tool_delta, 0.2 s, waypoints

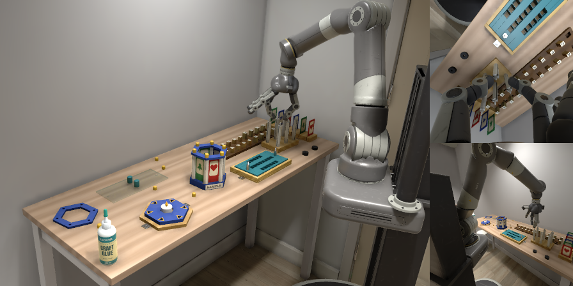R 296 619 1722, -7 100 -1, -100 -7 -1, 27, tips 0 -27 176, 30 124 157, 0 24 178, -30 123 159. Base. Camera 788, 2 40 91, 100 -4 0

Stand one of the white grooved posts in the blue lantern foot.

R489491507500499500501t500500500i500500500m500501500r500503497 B500500500
